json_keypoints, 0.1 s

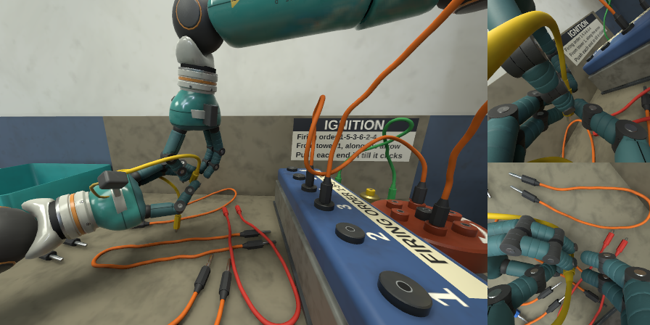R 516 66 981, 20 14 -97, 69 -72 4, 27, tips 0 -23 145, 12 22 147, -12 22 146. L 517 76 963, 60 -80 7, -50 -44 -74, 9, tips 0 12 145, 12 -16 146, -12 -12 147. Base. Head -4 13. Camera 201 -7 1073, 97 -7 -23, -7 -100 0
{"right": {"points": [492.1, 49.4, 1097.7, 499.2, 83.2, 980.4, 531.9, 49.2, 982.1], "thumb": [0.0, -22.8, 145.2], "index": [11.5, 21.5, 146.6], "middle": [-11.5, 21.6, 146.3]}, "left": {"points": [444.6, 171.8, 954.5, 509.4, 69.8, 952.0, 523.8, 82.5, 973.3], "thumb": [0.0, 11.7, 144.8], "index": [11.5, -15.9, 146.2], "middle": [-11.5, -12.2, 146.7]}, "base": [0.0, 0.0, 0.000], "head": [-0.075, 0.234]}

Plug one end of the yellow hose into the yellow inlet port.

{"right": {"points": [491.1, 48.4, 1098.7, 501.0, 79.3, 981.6, 528.0, 51.2, 982.9], "thumb": [0.0, -18.8, 145.2], "index": [11.5, 16.6, 146.6], "middle": [-11.5, 17.6, 146.3]}, "left": {"points": [444.5, 171.8, 954.6, 511.5, 71.8, 955.3, 521.6, 80.6, 970.1], "thumb": [0.0, 2.6, 141.1], "index": [11.5, -9.5, 143.8], "middle": [-11.5, -4.1, 143.6]}, "base": [0.0, -0.1, 0.000]}
